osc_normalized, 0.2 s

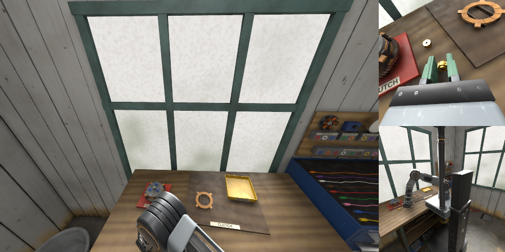R 429 276 29, 83 -42 -37, -45 -89 -1, 22. Base. Camera 31 170 771, 89 3 -46, 4 -100 0

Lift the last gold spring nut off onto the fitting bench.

[0.000, 0.000, 0.000, 0.000, 0.000, 0.000, 0.32, 0.000, 0.000, 0.000]
